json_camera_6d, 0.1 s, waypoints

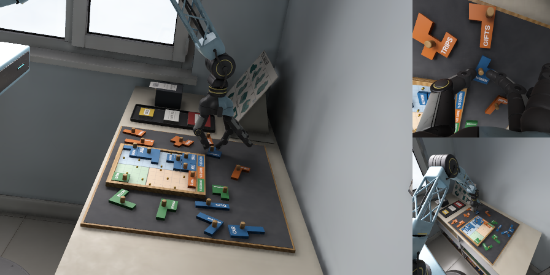R 22 18 1644, -8 91 41, 98 -1 21, 20, tips 0 -22 176, 30 125 157, 0 21 179, -30 122 160. Base. Camera 706, 15 -91 -39
{"arm": {"position": [0.022, 0.018, 1.644], "rotation": [-0.190, -0.416, 0.889, 0.979, -0.007, 0.205], "gripper": 0.020, "thumb": [0.000, -0.022, 0.176], "index": [0.030, 0.125, 0.157], "middle": [0.000, 0.021, 0.179], "ring": [-0.030, 0.122, 0.160]}, "base": [0.000, 0.000, 0.000]}

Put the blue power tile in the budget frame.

{"arm": {"position": [0.022, 0.023, 1.647], "rotation": [-0.178, -0.414, 0.893, 0.981, -0.001, 0.195], "gripper": 0.008, "thumb": [0.000, -0.016, 0.176], "index": [0.030, 0.125, 0.157], "middle": [0.000, 0.015, 0.179], "ring": [-0.030, 0.125, 0.156]}, "base": [0.001, 0.000, 0.000]}
